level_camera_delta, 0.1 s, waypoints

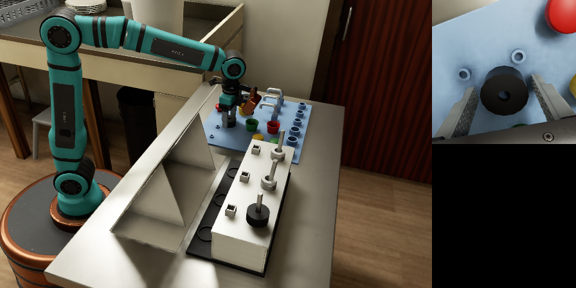R 74 721 1166, 0 100 0, 41 0 91, 68. Base. Camera 748, 2 58 81, 100 -3 0

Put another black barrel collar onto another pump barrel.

R500500500500501500460 B500501500
